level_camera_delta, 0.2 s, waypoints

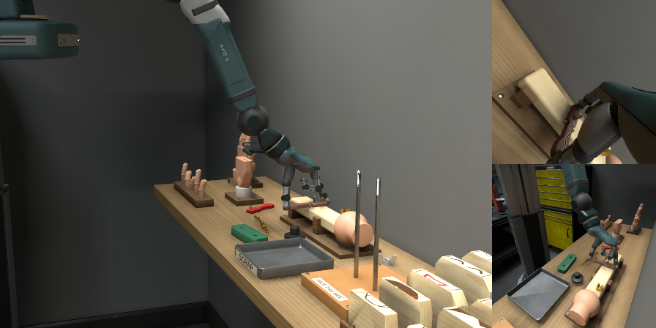R 144 389 1545, 13 96 -23, 94 -5 34, 63, tips 15 -6 124, 15 100 126, 7 44 66. Camera 458, 0 19 98, 100 0 0

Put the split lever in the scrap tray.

R500498500500500500485t501518502i500485503m500500497
